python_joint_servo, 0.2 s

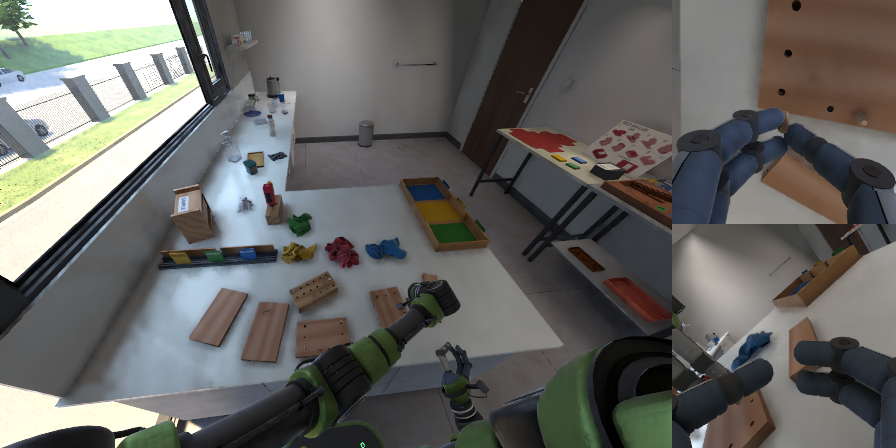R joints 82 -23 84 107 -108 2, 333 -406 909, 95 -32 3, -25 -79 -56, 14, tips 0 -16 130, 12 15 131, -12 15 131. L joints -61 42 48 -33 -77 -104, 440 -325 900, -7 -7 -100, 98 18 -8, 0, tips 0 9 145, 12 -9 147, -12 -4 146. Torso joints 677. Base. Head -6 43. Camera 114 -11 1688, 72 -7 -69, -10 -99 0
right.servo_j([1.435, -0.403, 1.475, 1.862, -1.885, 0.037])
right.gripper.move(0.014)
right.move_thumb(0.000, -0.016, 0.130)
right.move_index(0.012, 0.015, 0.131)
right.move_middle(-0.012, 0.015, 0.131)
left.servo_j([-1.058, 0.734, 0.839, -0.582, -1.339, -1.814])
left.gripper.move(0.000)
left.move_thumb(0.000, 0.009, 0.145)
left.move_index(0.012, -0.009, 0.147)
left.move_middle(-0.012, -0.004, 0.146)
torso.move(0.677)
base.move(0.000, 0.000, 0.000)
head.move(-0.103, 0.756)

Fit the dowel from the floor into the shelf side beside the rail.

right.servo_j([1.432, -0.403, 1.473, 1.866, -1.881, 0.036])
right.gripper.move(0.013)
right.move_index(0.012, 0.016, 0.130)
left.servo_j([-1.082, 0.737, 0.794, -0.623, -1.305, -1.886])
left.move_thumb(0.000, 0.006, 0.144)
left.move_index(0.012, -0.004, 0.146)
